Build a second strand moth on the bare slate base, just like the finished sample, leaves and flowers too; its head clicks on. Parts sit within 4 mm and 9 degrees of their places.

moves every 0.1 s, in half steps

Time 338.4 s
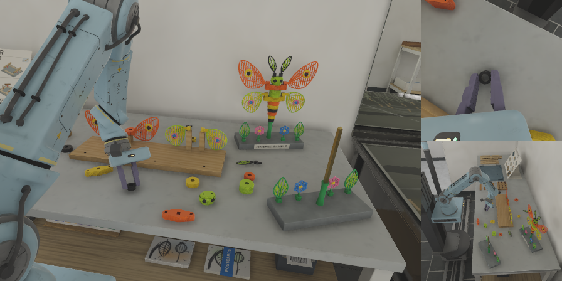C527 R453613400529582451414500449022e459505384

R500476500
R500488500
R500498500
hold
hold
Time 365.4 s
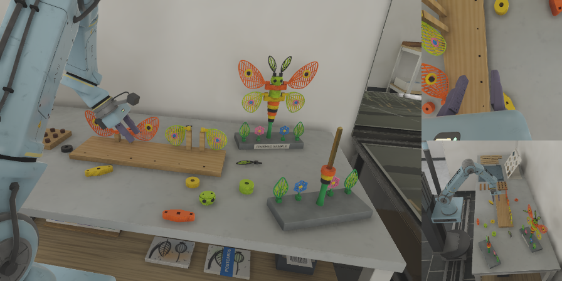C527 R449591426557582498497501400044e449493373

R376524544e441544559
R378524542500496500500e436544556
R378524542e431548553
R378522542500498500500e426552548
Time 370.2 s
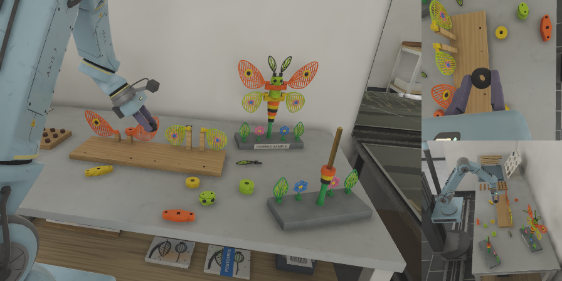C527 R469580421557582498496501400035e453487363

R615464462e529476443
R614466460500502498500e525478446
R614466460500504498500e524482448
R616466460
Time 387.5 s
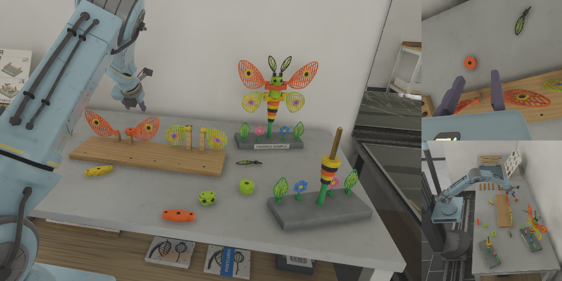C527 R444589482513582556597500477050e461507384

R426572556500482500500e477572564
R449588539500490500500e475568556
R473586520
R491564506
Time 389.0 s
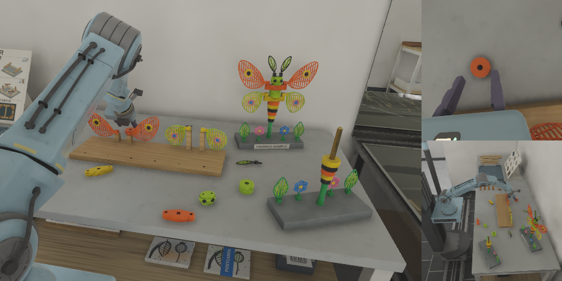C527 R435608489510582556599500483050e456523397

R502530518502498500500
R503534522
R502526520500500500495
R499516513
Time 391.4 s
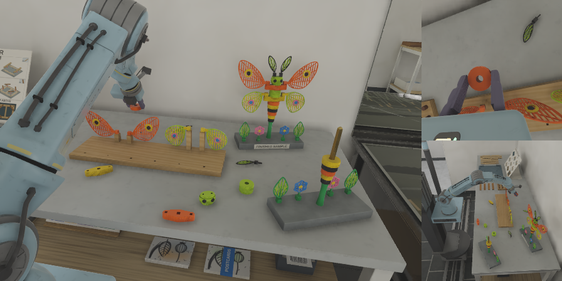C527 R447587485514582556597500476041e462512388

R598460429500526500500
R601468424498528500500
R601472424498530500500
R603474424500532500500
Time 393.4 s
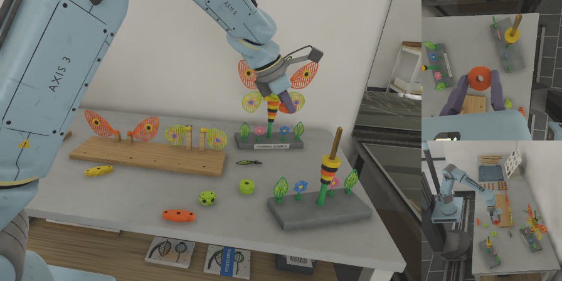C527 R556555400556583503504501400041e479485338

R596476423500526500500
R595480425500524498500
R579498437500516498500
R560514453500510500500
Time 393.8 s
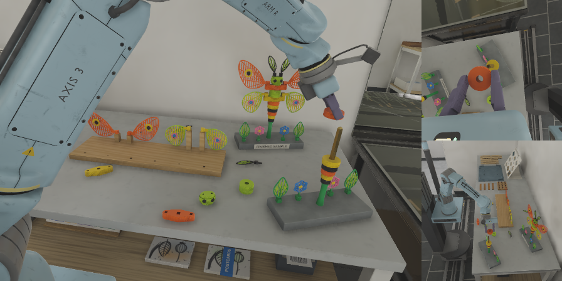C527 R574553385556583495489501401041e487488335

R531512473
R509504494
hold
hold
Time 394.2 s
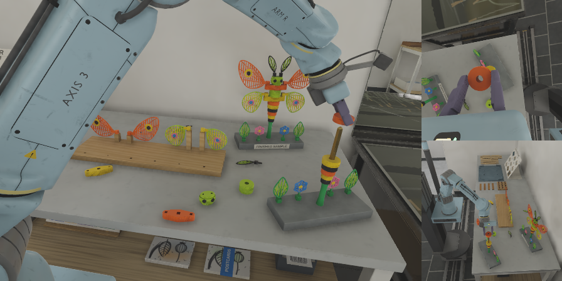C527 R577554383556583494488501401041e489490335

hold
hold
hold
R498500502
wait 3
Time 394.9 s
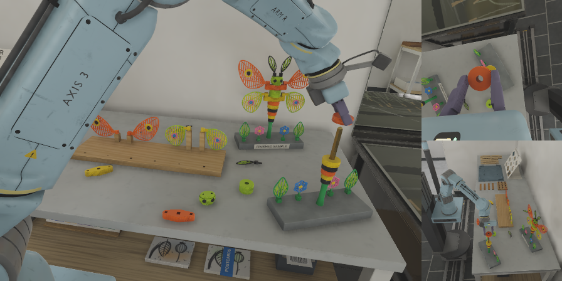C527 R577554383556583494488501401041e489490335

R500502498498500498500
R499506496
R500510498
R500514498
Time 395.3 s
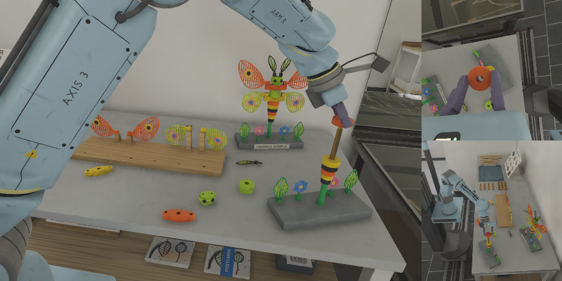C527 R577555383557582493488500401041e489490335

R500520500
R500526500
R500544500
R500564500
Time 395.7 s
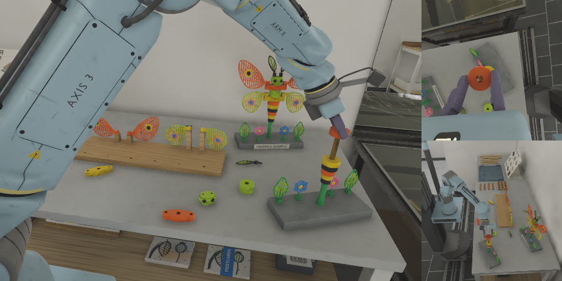C527 R577563383557582493488500401041e491491336

R500574500e523520512
R500570500e523520512
R500548498e514514509
R498524500e506508507
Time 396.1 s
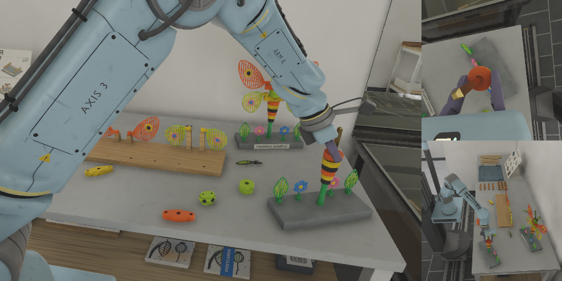C527 R577576383557582493488500401041e495495339

R500508500e503504504
Re502500500
hold
hold
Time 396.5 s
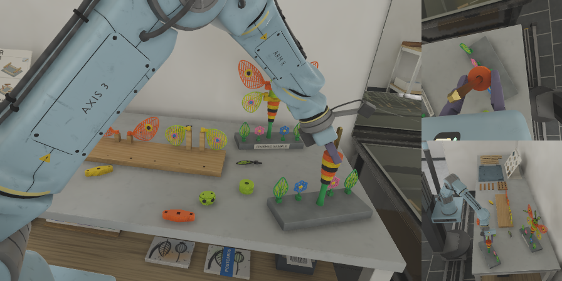C527 R577577383557582493488500401041e495495339

R500500500500500500506
hold
hold
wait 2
R498498498
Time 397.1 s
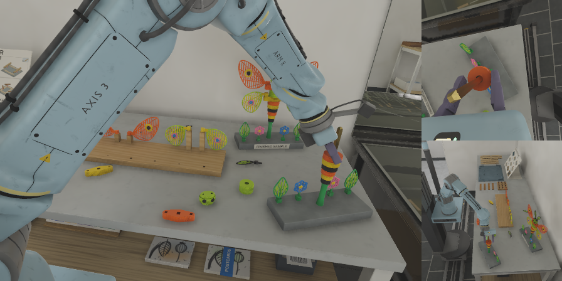C527 R577577382557582493488500401047e495495339

R493492495
R487480497
R480470500
R470460504
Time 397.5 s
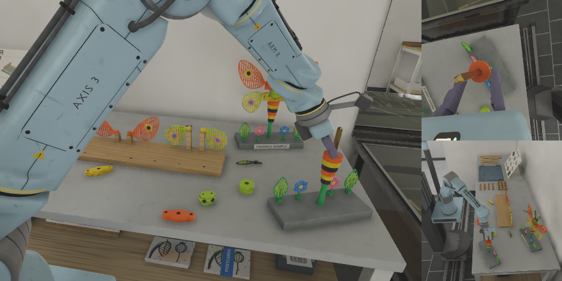C527 R573572382557582493488500401047e492492337

R464450505
R457452507
R449464513
R426482519
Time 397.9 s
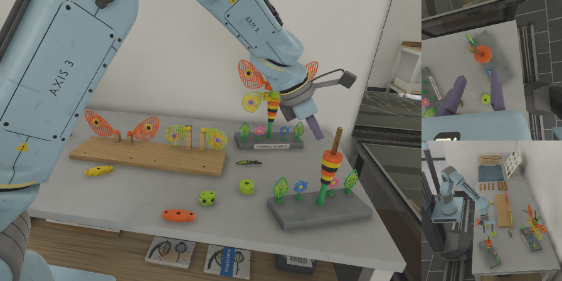C527 R563563384557582494488500401047e483486336

R404502522500502500489
R389514525
R385520526498500500500
R381524527e454484505
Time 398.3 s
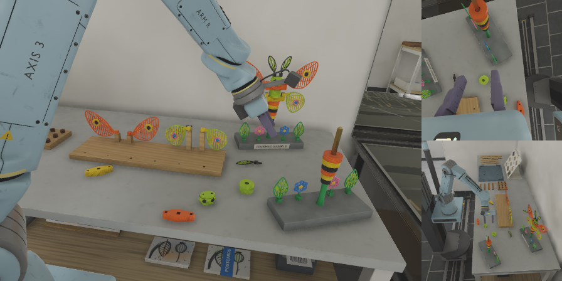C527 R541565389557582493488500401047e471481338

R381524529
R381526529
R377526530500498502500
R377526528500492502500
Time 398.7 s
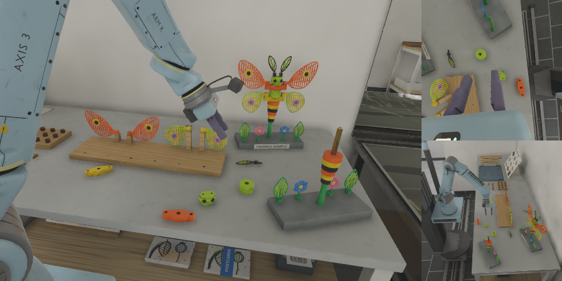C527 R511572396557582494489500401036e462478340

R381524527500488502500
R381524529500486502500
R379524529499482504500
R378526531499478504500e480502521
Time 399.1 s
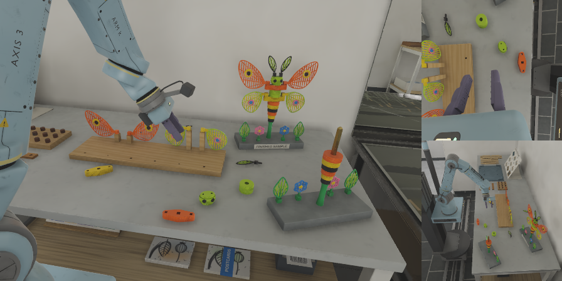C527 R485577402556583501502500400036e454477343

R378526531501478504500
R379526529499478504500
R377524530499476504500
R379526529499476504500
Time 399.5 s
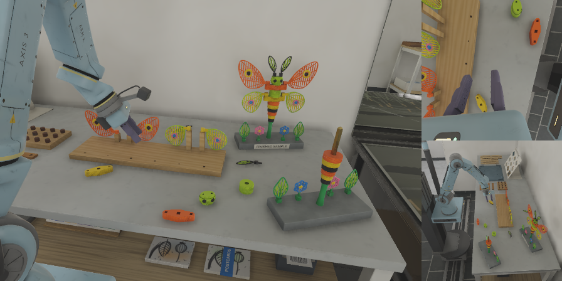C527 R458582409553584510520500402036e449479350

R381526529499478504500
R381532529499478504500e476524554
R385540526499478504500e475532565
R404564522501482504500e475542575
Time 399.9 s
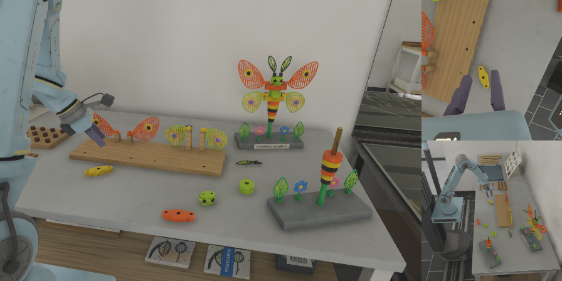C527 R433590415548586518536500407036e443484362

R426584517500484502500e474554583
R457586511498488502500
R480570504500492502500
R496540499
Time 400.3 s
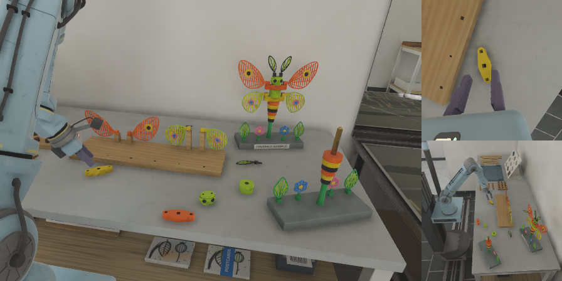C527 R424607417546586522543500410036e438495378

hold
R500500500
hold
R502502502
R511516504
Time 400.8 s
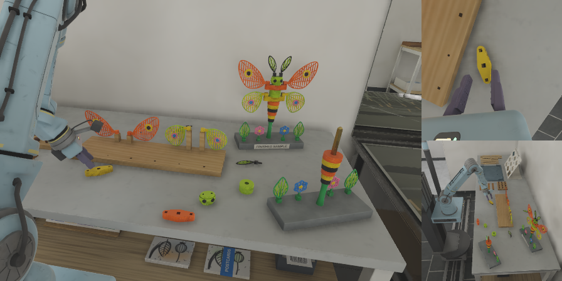C527 R424608417546586522543500410036e438497379

R518532508
R520536510
R516530507498500500495
R508516507
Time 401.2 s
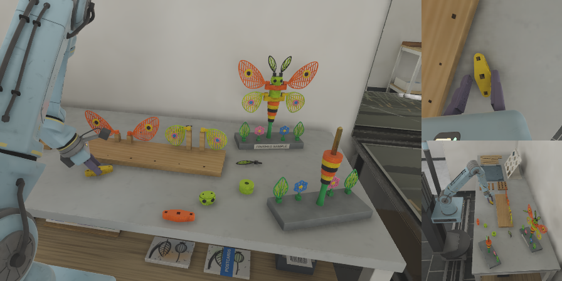C527 R428615418545587521543500410034e440501384

R501504506
hold
hold
R498500502502500500494
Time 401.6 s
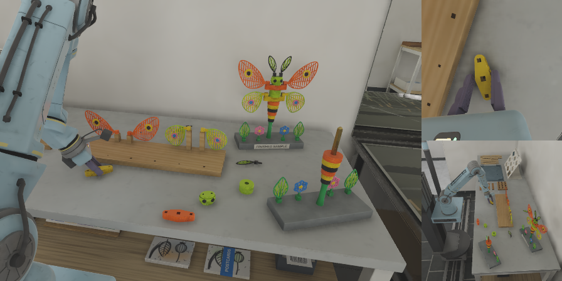C527 R428615419545587521543499410031e440502384

hold
R500500500
R500494500
R500486500
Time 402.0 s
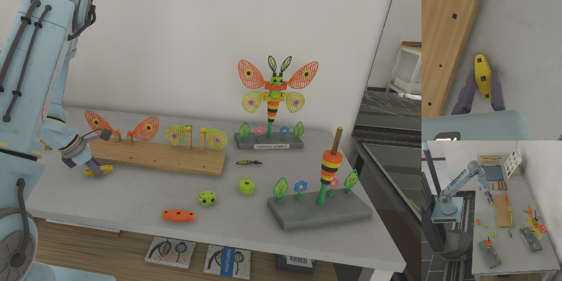C527 R428615419546586522543500410027e439501384

R500476500
R500472500
R500480500
hold
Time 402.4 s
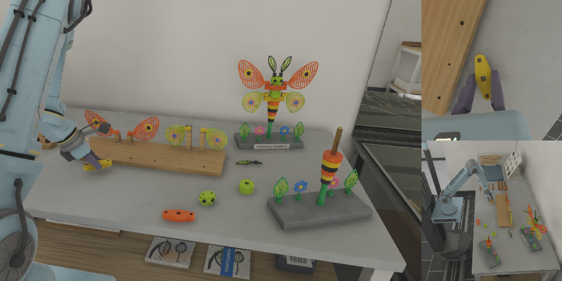C527 R428610419546586522543500410027e440498380

hold
hold
R512472498
R527442494498502500500
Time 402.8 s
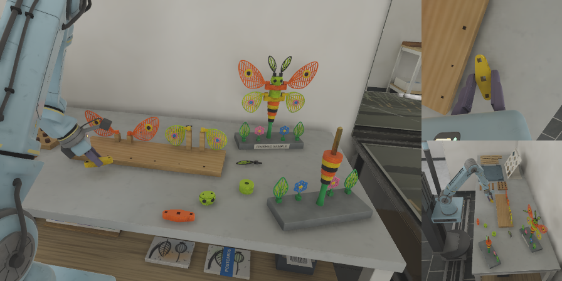C527 R430605419546586521543500410027e440496378

R558430486e537450433
R586436480500504502500e545450423
R605446476e543454422
R613454474500504500500e538462425
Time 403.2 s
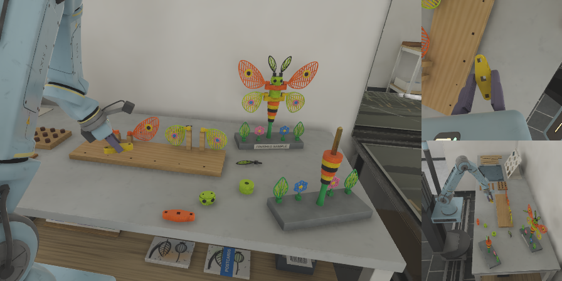C527 R446593415545587520541500409027e449485362

R617460474500506500500e532470430
R619460473500506500500
R621460471500504500500
R621460473500504500500
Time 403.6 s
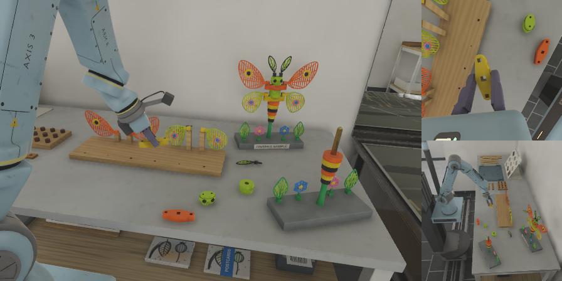C527 R475584408546587518537500407027e455479347

R619460473500506500500
R617462474500506500500
R617462474500506500500
R617460472500506498500
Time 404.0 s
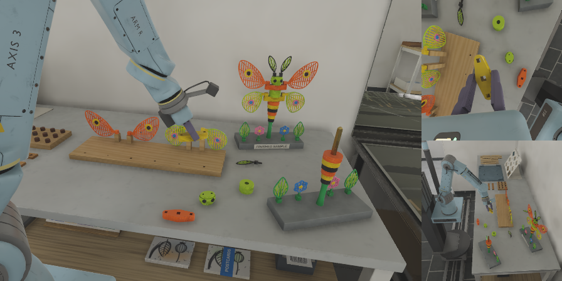C527 R498576403546587516533500406027e459477337

R619460473500506498500
R617462474500504500500
R617462474500504500500e544508475
R615460472500506500500
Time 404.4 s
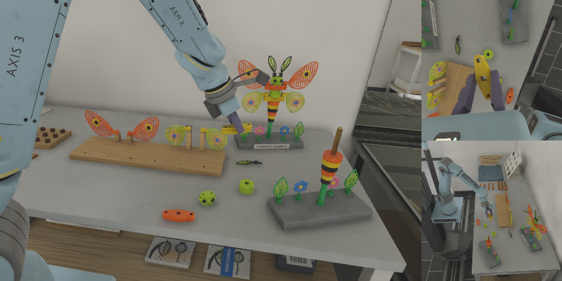C527 R527566397547587514529500404027e466478332

R617462472500506500500
R617462474500504500500
R619462471500504500500
R617462472500504500500
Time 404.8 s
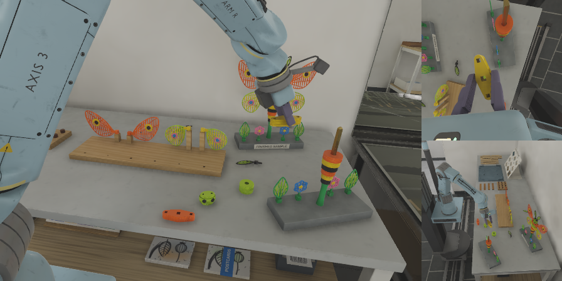C527 R553558390547588513525500403027e478482328

R615464474500504500500
R611470475500504498500
R593490477
R568508484500502500500
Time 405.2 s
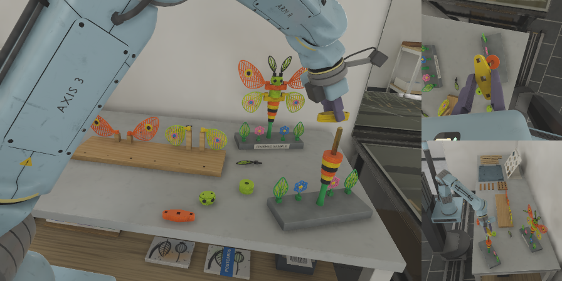C527 R575553385547588511523500403027e491489327

R539510490
hold
hold
hold
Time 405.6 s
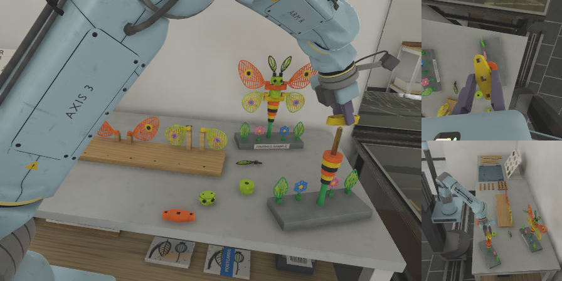C527 R578554385547588511523500403027e494491327

R500504502502504500500
R499504504504508499500
R499510504
R498514500
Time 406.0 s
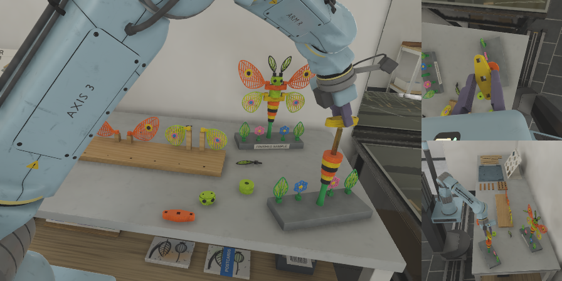C527 R578556385548587511519502402027e494491328

R500518498
R500524500
R500538500
R500554500
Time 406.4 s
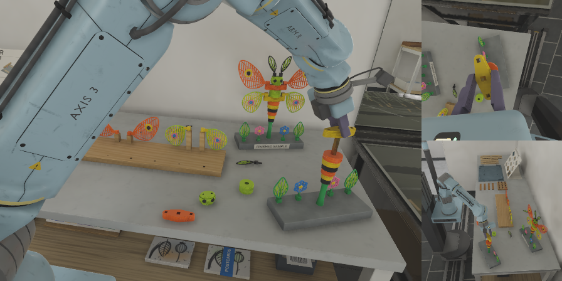C527 R578563385548587511519502402027e495492328

R500558502e519516502
R500554502
R498540500
R498522500
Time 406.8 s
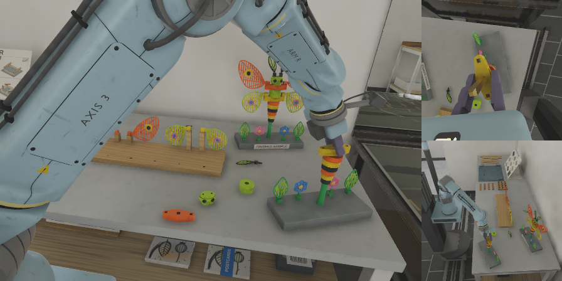C527 R578573385548587511519502402027e499495329

hold
R500504500500500502500
hold
hold
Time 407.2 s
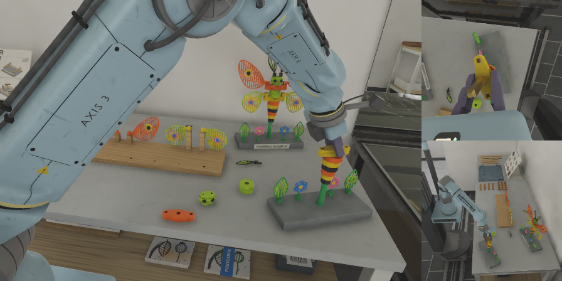C527 R578573385548587511519502402027e499496329

R500504502500500500506
hold
hold
hold
R498500500
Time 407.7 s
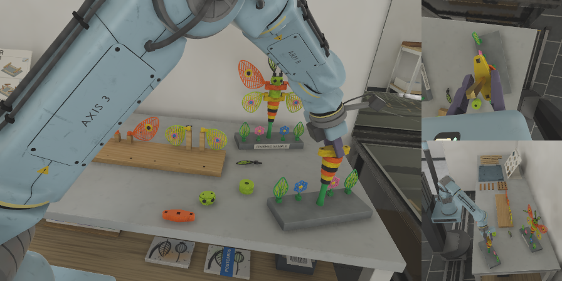C527 R578574385548587511519502402033e499496329

R498498498
R497492496
R493482495
R487472495
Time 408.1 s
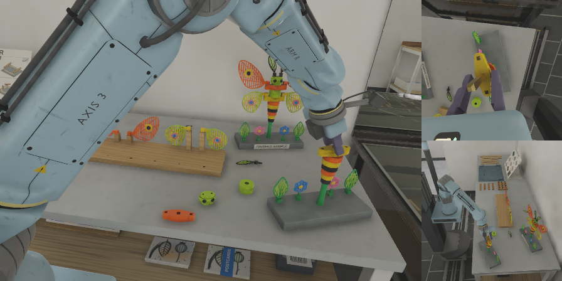C527 R576571384548587511519502402033e498495329

R480464494
R480462494
R487476497
R496492499
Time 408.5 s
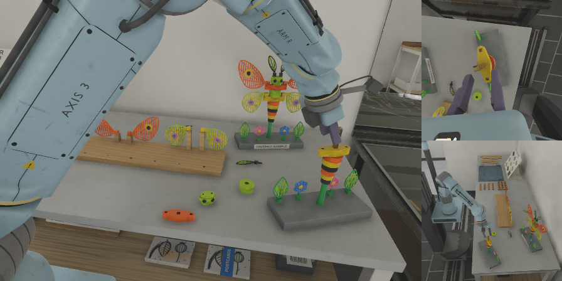C527 R573565383548587511519502402033e493491327

hold
hold
hold
R500492500e500492500
R500478500e500478500
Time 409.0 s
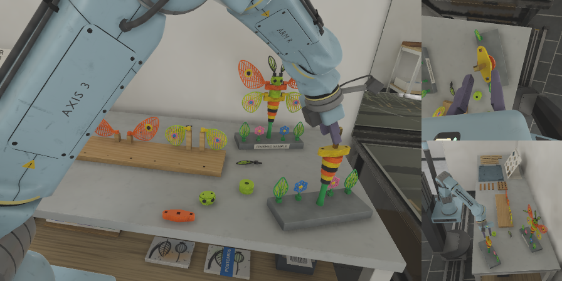C527 R573565383547587511519502402033e493490327

R500462500e500464500
R500450500e498458498
R500452500e498458498
R500456500e500460500
